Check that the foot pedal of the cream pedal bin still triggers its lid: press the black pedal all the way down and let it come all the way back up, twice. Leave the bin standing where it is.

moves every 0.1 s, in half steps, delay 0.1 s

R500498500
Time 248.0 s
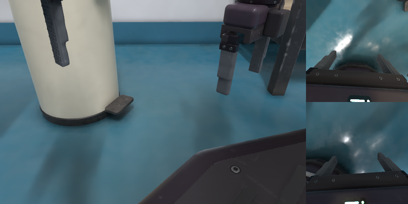C532 R538547346500600500569500572110e607469325 L460528309500600500570500572110e484489224

R500502500 L500504500
R500514500e500518500 L502514499e500516500
R502530499e500534500 L500530497e500534500
R502544499e500544500 L499544498e500542500
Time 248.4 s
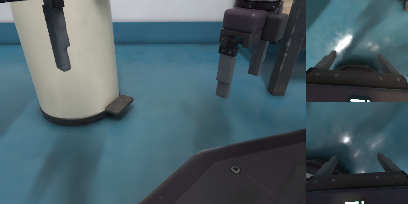C532 R538550346500600500569500572110e607470325 L460531309500600500570500572110e484490224

R500552500e499544498 L500552500e502542499
R499546498e499544498 L500546500e502542499
R500540500e500542500 L500540500e500540500
R500538500e500540500 L500538500e500540500
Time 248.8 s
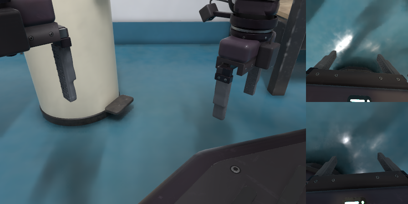C532 R538560346500600500569500572110e607480325 L460542309500600500570500572110e485500224

R500538500e500540500 L500538500e500540500
R500536500e498540501 L500536500e500540500
R500534500e498540501 L500534500e500540500
R500526500e500538503 L502526499e498540501
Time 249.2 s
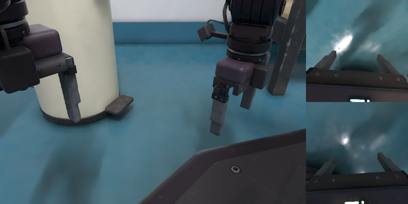C532 R538569346500600500569500572110e607489325 L460551309500600500570500572110e485508224

R500512500e500524503 L499514498e498526501
L499502498
hold
hold
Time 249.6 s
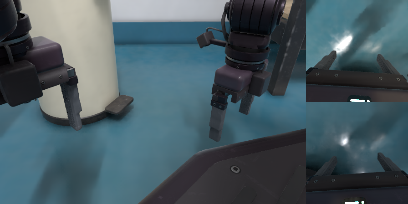C532 R538572346500600500569500572110e607494325 L460553309500600500570500572110e484514224

hold
R483502510504498502460e492496513
R466504525508496504460e483492527
R451502538509492506460e474490536
R437500549511490509500e466496532 L500500500
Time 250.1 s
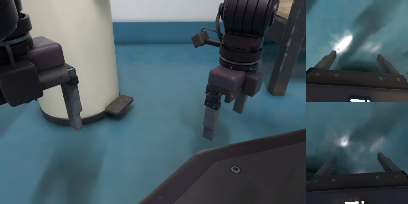C532 R534573349499600503568499573110e606493328 L460553309500600500570500572110e484514224

R426498559515490511460
R422498562515488511460
R420498563515488511460
R418496564517488513460e455516506
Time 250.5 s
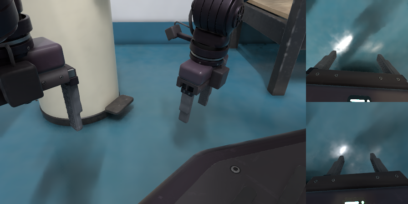C532 R519573362491599512562496578069e597494333 L460553309500600500570500572110e484514224

R420496563517488513460
R420500563515490511460
R419502562515490511500
R420506560517488513500
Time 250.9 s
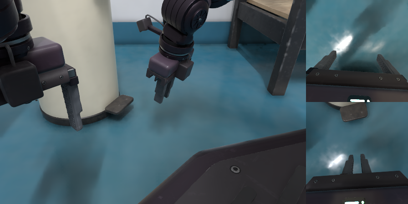C532 R501573376482596522556492583011e586496336 L460553309500600500570500572110e484514224

R426510554515488511500
R433514547514490509500
R447518536511492509500
R460520527509494509500
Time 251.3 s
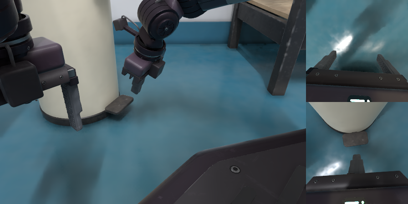C532 R485576389473591530549486586000e575496339 L460553309500600500570500572110e484514224

R472518516506496505500
R483512507505498504500
R491506501
hold
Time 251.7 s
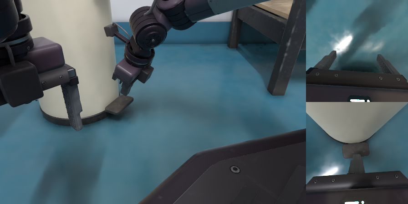C532 R478580393468589534547484587000e569496339 L460553309500600500570500572110e484514224

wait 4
R502498499
hold
hold
hold
R489512508
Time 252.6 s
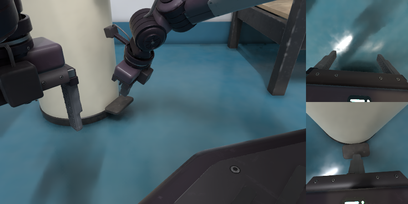C532 R478580393468588534547484587000e569496339 L460553309500600500570500572110e484514224

R479528515
R479536513
R489536508
R495532504
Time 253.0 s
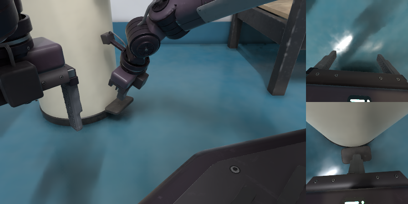C532 R474587396468588534547484587000e560497338 L460553309500600500570500572110e484514224

R500528500
R500530500
R501538502
R503538500
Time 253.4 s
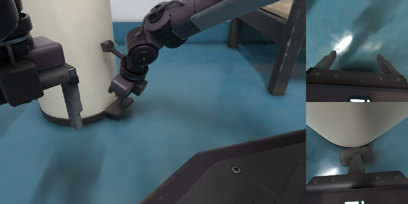C532 R474591396468588534547484587000e556497337 L460553309500600500570500572110e484514224

R503536500
R502532499
R502526499
hold
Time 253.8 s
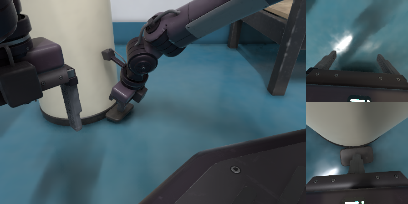C532 R474596396468588534547484587000e552497335 L460553309500600500570500572110e484514224

R502514499
hold
hold
R502500499
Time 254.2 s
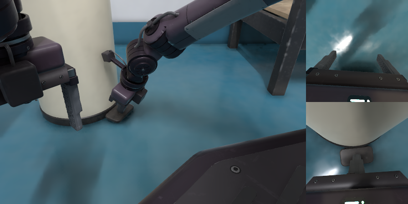C532 R474596396468588534547484587000e552497335 L460553309500600500570500572110e484514224

R502486499
R502468499
R500454500
R500456500
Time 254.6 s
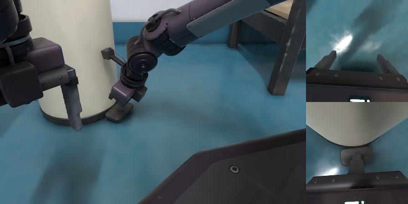C532 R474593396468588534547484587000e556497336 L460553309500600500570500572110e484514224

R500462500
R500476500
hold
hold
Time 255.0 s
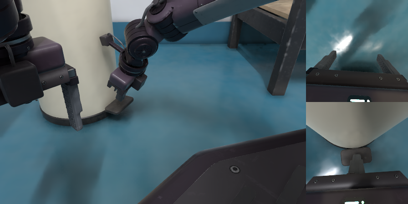C532 R474586396468588534547484587000e561497338 L460553309500600500570500572110e484514224

hold
hold
hold
R500498500
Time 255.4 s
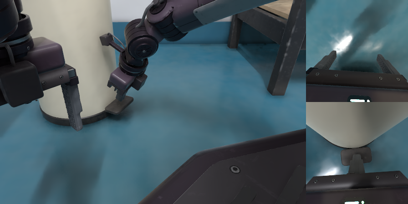C532 R474586396468588534547484587000e561497338 L460553309500600500570500572110e484514224

hold
hold
hold
R500500500
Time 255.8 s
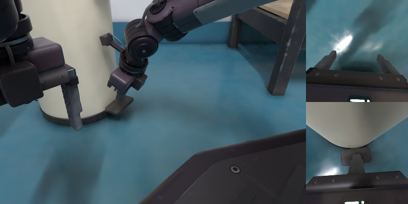C532 R474586396468588534547484587000e561497338 L460553309500600500570500572110e484514224

R500508500
R500518500
R500524500
R500524500
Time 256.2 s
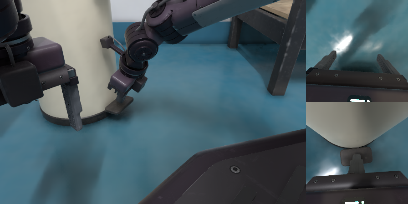C532 R474589396468588534547484587000e558497337 L460553309500600500570500572110e484514224

R502530499
R502538499
R502540499
R502538499
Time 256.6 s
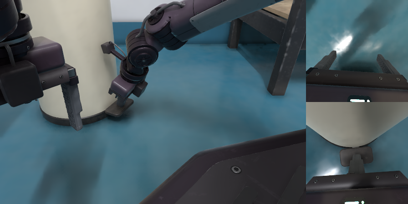C532 R474591396467588534547484587000e556497336 L460553309500600500570500572110e484514224

R502532499
R502526499
hold
hold
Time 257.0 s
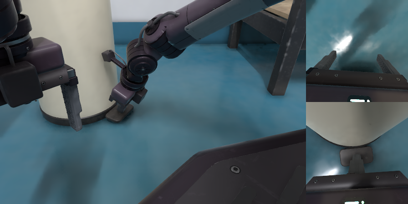C532 R474596396468588534547484587000e552497335 L460553309500600500570500572110e484514224

R502512499
hold
R502510499
R502500499
R502484499
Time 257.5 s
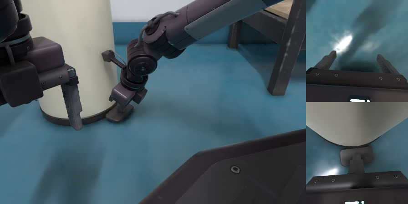C532 R474596396468588534547484587000e553497335 L460553309500600500570500572110e484514224

R502466499e525494514
R500454500501500502540
R502448499500498500540
R505444496500498500540
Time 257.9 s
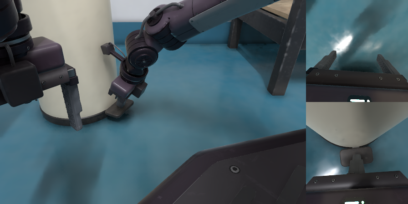C532 R474590396467588534547484587000e558496338 L460553309500600500570500572110e484514224

R512436493500500500540
R522432489500500500540
R529430486500500500540
R537432483500500500540
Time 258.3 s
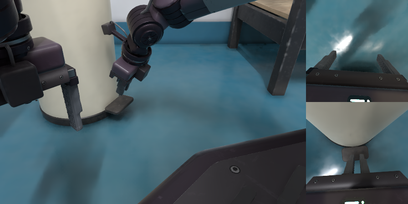C532 R477577394467588534547484587021e569495340 L460553309500600500570500572110e484514224

R541440482500500500540
R540448481500500500540
R534460482500500500540
R526470488500500500532
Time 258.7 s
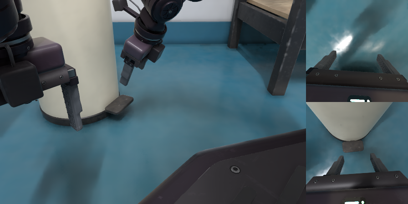C532 R485563390467588534547484587078e581493340 L460553309500600500570500572110e484514224

R517480493
R511488495
R505494496
hold
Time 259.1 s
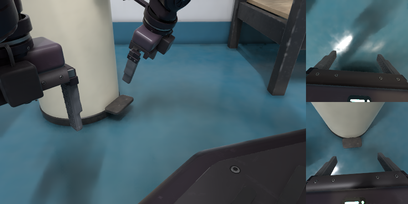C532 R490559388467588534547484587110e586492340 L460553309500600500570500572110e484514224

hold
hold
hold
hold
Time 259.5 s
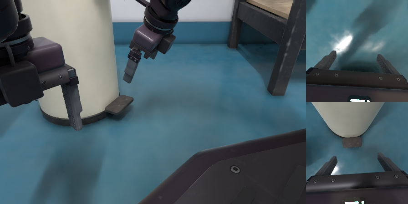C532 R490559388467588534547484587110e586492340 L460553309500600500570500572110e484514224

hold
hold
hold
hold
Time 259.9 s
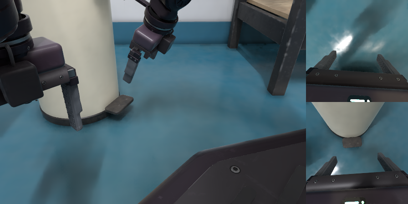C532 R490559388467588534547484587110e586492340 L460553309500600500570500572110e484514224

done
